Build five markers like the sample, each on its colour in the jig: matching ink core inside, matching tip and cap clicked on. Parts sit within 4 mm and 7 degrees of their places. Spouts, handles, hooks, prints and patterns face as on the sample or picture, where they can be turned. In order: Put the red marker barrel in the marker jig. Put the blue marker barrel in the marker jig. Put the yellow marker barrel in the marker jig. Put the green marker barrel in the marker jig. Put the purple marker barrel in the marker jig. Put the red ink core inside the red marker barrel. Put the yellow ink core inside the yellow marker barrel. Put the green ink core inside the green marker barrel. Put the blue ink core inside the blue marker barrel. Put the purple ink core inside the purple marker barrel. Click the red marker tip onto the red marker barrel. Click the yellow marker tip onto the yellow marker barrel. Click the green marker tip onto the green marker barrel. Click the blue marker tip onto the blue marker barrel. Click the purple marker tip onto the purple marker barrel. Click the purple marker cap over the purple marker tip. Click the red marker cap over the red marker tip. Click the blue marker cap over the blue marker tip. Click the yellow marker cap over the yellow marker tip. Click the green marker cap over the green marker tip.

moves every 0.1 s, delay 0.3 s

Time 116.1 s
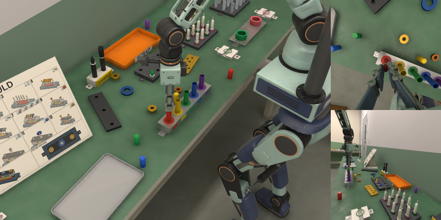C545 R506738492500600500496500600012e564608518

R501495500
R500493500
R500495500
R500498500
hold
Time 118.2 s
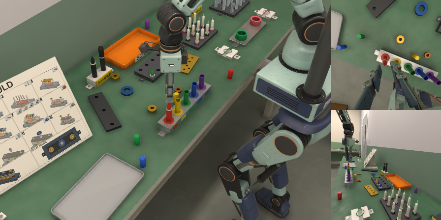C545 R506726494499600500497500600027e571602520

R498511552
R499512551
R499512551
R498512551
R498512552
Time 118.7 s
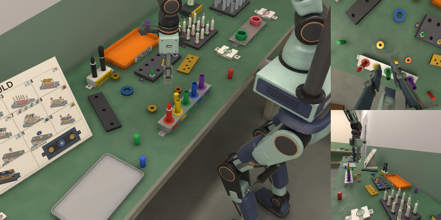C545 R506727515500600500497500600027e572602529

R498512551
R498512552
R499513551501501500500
R499514550
R499516544
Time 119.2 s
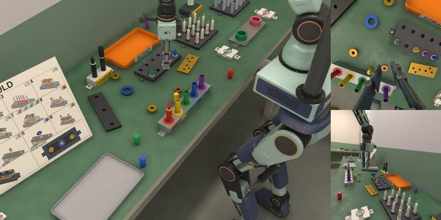C545 R504734546500600499497501600027e570606541

R499520536
R499524522
R499527509
R500526502
R500522500
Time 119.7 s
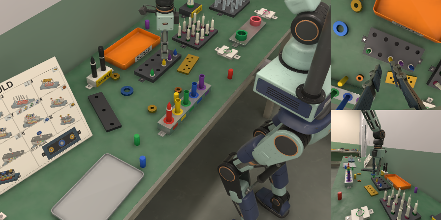C545 R504743571501600500497500600027e565613554

R500515500
R500508499
hold
hold
hold
